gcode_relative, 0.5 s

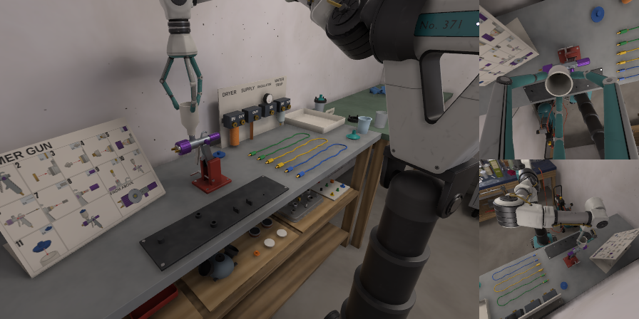R 313 -553 315, -1 1 -100, -87 48 1, 56, tips 0 -34 199, 30 17 200, -30 17 199. Base. Camera 529 217 530, -40 -79 -46, -89 46 -2

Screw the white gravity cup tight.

G91 G1 X-0.8 Y0.3 Z0.7 A-0.4 B0.0 C-48.1 S37.4
M100 (thumb) 0.0 16.5 -4.1
M100 (index) -21.3 -11.8 -6.0
M100 (middle) 20.9 -12.4 -6.0
